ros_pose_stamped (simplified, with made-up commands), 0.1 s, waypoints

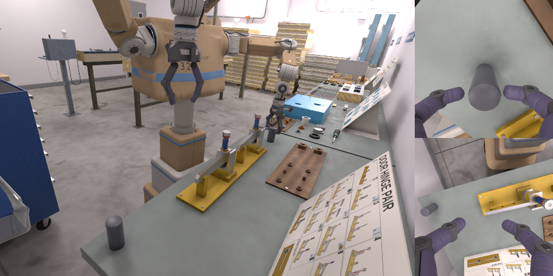R 357 -290 1147, 0 0 -100, 12 99 0, 50, tips 0 -33 146, 0 33 147. L 321 347 877, -1 0 -100, 88 -48 -1, 47, tips 0 32 130, 0 -32 131. Base. Camera 829 -672 1311, -63 65 -42, 69 72 8
right_pose: {position: {x: 0.3571, y: -0.2905, z: 1.1470}, orientation: {x: -0.059, y: -0.998, z: 0.000, w: 0.000}}
right_gripper: {position: 0.0497}
right_thumb: {thumb_x: 0.0000, thumb_y: -0.0335, thumb_z: 0.1464}
right_index: {index_x: 0.0000, index_y: 0.0328, index_z: 0.1465}
left_pose: {position: {x: 0.3213, y: 0.3470, z: 0.8775}, orientation: {x: -0.859, y: -0.511, z: 0.002, w: 0.003}}
left_gripper: {position: 0.0474}
left_thumb: {thumb_x: 0.0000, thumb_y: 0.0321, thumb_z: 0.1298}
left_index: {index_x: 0.0000, index_y: -0.0318, index_z: 0.1306}
base: {forward: 0.0000, left: 0.0000, turn_left: 0.000}

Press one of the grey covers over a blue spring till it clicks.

right_pose: {position: {x: 0.3571, y: -0.2906, z: 1.1469}, orientation: {x: -0.058, y: -0.998, z: 0.001, w: -0.001}}
right_gripper: {position: 0.0489}
right_thumb: {thumb_x: 0.0000, thumb_y: -0.0341, thumb_z: 0.1456}
right_index: {index_x: 0.0000, index_y: 0.0326, index_z: 0.1467}
left_pose: {position: {x: 0.3216, y: 0.3469, z: 0.8777}, orientation: {x: -0.861, y: -0.508, z: 0.001, w: -0.003}}
left_gripper: {position: 0.0303}
left_thumb: {thumb_x: 0.0000, thumb_y: 0.0211, thumb_z: 0.1298}
left_index: {index_x: 0.0000, index_y: -0.0199, index_z: 0.1306}
